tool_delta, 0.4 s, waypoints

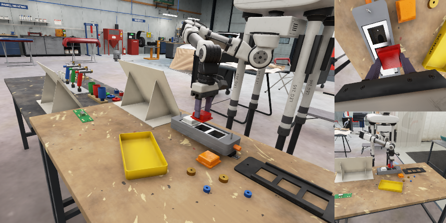R 155 274 726, 0 100 0, -74 0 -67, 51. Base. Camera 407, 2 36 93, 100 -6 0

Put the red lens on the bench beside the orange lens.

R525577530499500500494 B500501500
